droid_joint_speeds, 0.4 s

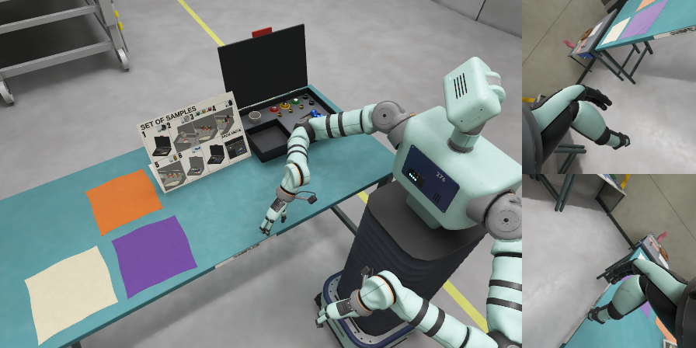R joints 45 50 -39 112 70 -92 70, 501 -172 160, 0 0 -100, 97 25 0, 60, tips 13 3 105, 18 75 105, 4 75 105. L joints 49 53 -44 112 71 -88 71, 502 170 162, 0 -1 -100, -97 26 0, 59, tips 12 -4 105, 18 -75 105, 4 -76 105. Torso joints 319. Base. Camera 843 408 1180, -30 -59 -75, -89 45 0

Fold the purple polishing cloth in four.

[0.00, 0.01, 0.00, 0.02, 0.00, -0.01, 0.01, 0.26, 0.000, 0.000, 0.000, 0.000, 0.000, 0.000, 0.000, 0.000, 0.000, 0.00, 0.01, 0.00, 0.02, 0.00, -0.01, 0.01, 0.27, 0.000, 0.000, 0.000, 0.000, 0.000, 0.000, 0.000, 0.000, 0.000, 0.000, 0.267, 0.106, -0.226]
